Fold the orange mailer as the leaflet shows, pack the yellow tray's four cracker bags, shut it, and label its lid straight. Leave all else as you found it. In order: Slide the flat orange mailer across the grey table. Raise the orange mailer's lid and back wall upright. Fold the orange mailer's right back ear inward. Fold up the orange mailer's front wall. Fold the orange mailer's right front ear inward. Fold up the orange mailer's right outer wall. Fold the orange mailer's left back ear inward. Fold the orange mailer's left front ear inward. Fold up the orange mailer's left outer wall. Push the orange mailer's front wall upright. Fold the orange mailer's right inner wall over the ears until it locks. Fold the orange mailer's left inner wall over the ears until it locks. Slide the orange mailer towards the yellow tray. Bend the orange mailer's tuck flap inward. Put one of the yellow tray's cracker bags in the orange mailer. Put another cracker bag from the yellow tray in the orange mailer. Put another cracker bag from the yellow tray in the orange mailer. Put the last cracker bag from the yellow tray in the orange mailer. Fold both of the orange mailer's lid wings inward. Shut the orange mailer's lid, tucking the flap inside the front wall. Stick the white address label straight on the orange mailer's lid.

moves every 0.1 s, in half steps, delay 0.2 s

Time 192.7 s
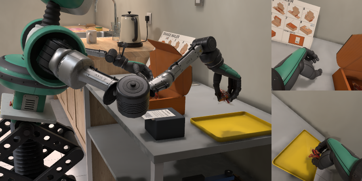C515 R579587542501600500594500535016t515528624i521561625m504557625r487553622l472555609e499568480 L519601671552564444427500432030t515475624i521431625m504431625r488430621l473428609e391559691

R400492531
R404494540499498502500
R411498548
R419502562e513508521
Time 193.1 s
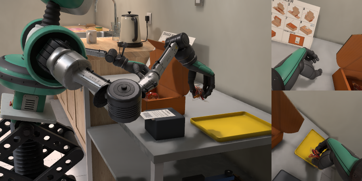C515 R557585548500600500593500536016t515528624i521560625m504557625r487553622l472555609e493569472 L519601671552564444427500432030t515475624i521431625m504431625r488430621l473428609e391559691

R428508574501496503500
R438510580
R443512585500496500500
R446510587
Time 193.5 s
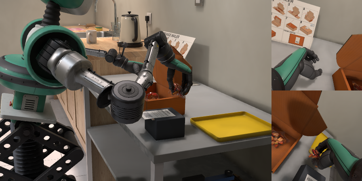C515 R541586562500600500593500538016t515528624i521560625m504557625r487553622l472555609e496571476 L519601671552564444427500432030t515475624i521431625m504431625r488430621l473428609e391559691

R448510588
R450512589
R451512590
R456512590e515504587
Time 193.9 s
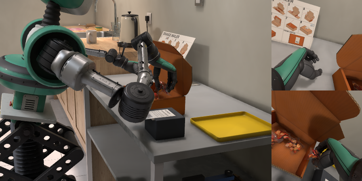C515 R529589581500600499592500539016t515528624i521560625m504557625r487553622l472555609e502576491 L519601671552564444427500432030t515475624i521431625m504431625r488430621l473428609e391559691

R459512589
R471508564
R487502527
hold
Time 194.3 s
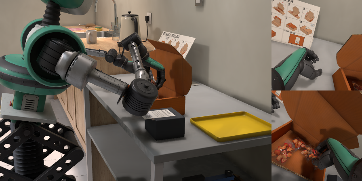C515 R520591600500600499592500539016t515528624i521560625m504557625r487553622l472555609e505578511 L519601671552564444427500432030t515475624i521431625m504431625r488430621l473428609e391559691

hold
hold
hold
hold
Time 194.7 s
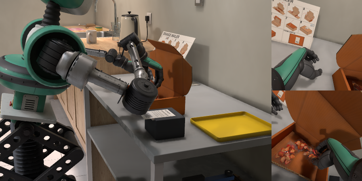C515 R519591602500600499592500539016t515528624i521560625m504557625r487553622l472555609e505578514 L519601671552564444427500432030t515475624i521431625m504431625r488430621l473428609e391559691

hold
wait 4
R503520502
R508542502
R510552503
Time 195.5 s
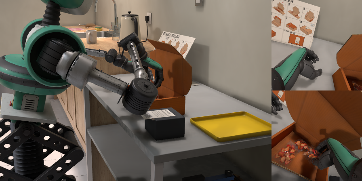C515 R519591602500600499592500539016t515528624i521560625m504557625r487553622l472555609e505578514 L519601671552564444427500432030t515475624i521431625m504431625r488430621l473428609e391559691

R507550504
R503550502
R500546500t500501500
R500528500t500495501i500506501m500507502r500509501l499508502
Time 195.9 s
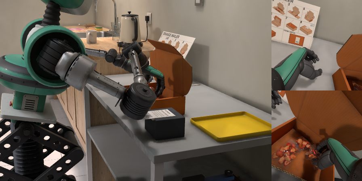C515 R521602603500600499592500539016t515528624i521560625m504557625r487553622l472555609e503582512 L519601671552564444427500432030t515475624i521431625m504431625r488430621l473428609e391559691

Rt500485501i500519501m500521502r500523502l498523503
Rt500479500i500523501m500525501r500533500l500533500
Rt500482499i500521499m500524499r501524499l501521499
Ri500513499l501512497
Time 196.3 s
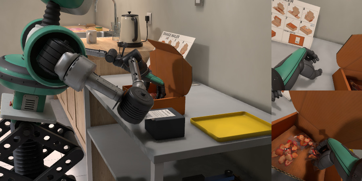C515 R521608603500600499592500539029t515522625i521567626m504565626r487562623l471564612e501584511 L519601671552564444427500432030t515475624i521431625m504431625r488430621l473428609e391559691

Ri500506499m500508499r500507499l501507498
Rl501506498
hold
hold
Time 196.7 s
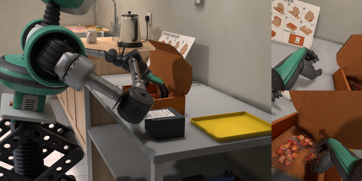C515 R521608603500600500592500539069t515505624i521589626m504588625r487588622l472590609e501584511 L519601671552564444427500432030t515475624i521431625m504431625r488430621l473428609e391559691

Rm500501500
hold
hold
hold
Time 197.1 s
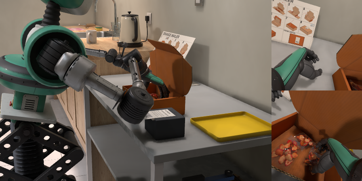C515 R521608603500600500592500539070t515504624i521589625m504589625r487590622l472591608e501584511 L519601671552564444427500432030t515475624i521431625m504431625r488430621l473428609e391559691

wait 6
R498492499
R499456497e513480505
R502418492e520466509
R509414468e518466489
R517432441m500499500
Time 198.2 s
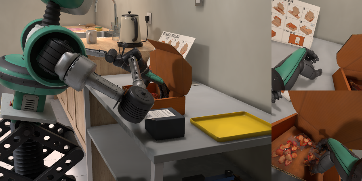C515 R521604602500600500592500539071t515504624i521589625m504590625r487590622l472591608e503583511 L519601671552564444427500432030t515475624i521431625m504431625r488430621l473428609e391559691

R529458417
R537480406
R544494406
R546496411502500501500t500504500i500498500m500497500r500498500l500496501
